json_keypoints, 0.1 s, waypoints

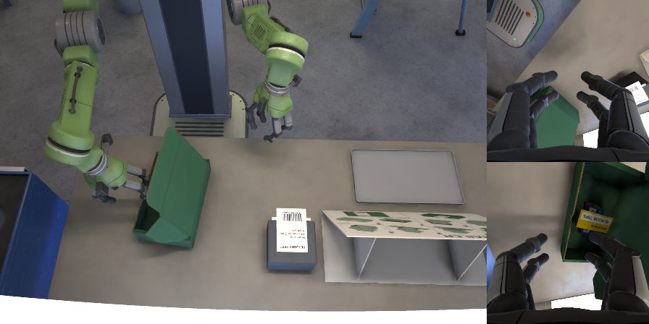R 623 -66 961, -2 20 -98, -7 98 20, 64, tips 18 -39 147, 18 41 147, -18 38 147, -18 -41 147. L 453 274 990, 12 -13 -98, 72 69 0, 35, tips 18 27 146, 18 -24 146, -18 -23 146, -18 23 146. Base. Camera 1014 228 1898, -45 -1 -89, -2 100 0
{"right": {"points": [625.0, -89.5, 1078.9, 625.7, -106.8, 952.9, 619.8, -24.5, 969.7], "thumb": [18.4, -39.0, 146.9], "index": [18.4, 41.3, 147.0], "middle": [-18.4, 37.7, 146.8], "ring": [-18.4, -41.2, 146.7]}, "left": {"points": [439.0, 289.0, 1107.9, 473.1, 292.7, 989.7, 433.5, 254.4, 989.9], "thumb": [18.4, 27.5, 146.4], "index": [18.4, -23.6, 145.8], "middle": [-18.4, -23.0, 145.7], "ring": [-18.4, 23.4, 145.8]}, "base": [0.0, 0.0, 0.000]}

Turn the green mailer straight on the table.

{"right": {"points": [629.6, -83.8, 1072.2, 629.5, -96.7, 947.6, 627.5, -26.3, 960.9], "thumb": [18.4, -36.2, 146.9], "index": [18.4, 32.6, 147.0], "middle": [-18.4, 32.9, 146.8], "ring": [-18.4, -34.9, 146.7]}, "left": {"points": [438.7, 288.3, 1106.1, 474.6, 293.7, 987.9, 432.2, 252.4, 988.0], "thumb": [18.4, 27.9, 146.7], "index": [18.4, -28.3, 146.4], "middle": [-18.4, -28.6, 146.4], "ring": [-18.4, 28.7, 146.4]}, "base": [0.2, 0.4, 0.000]}
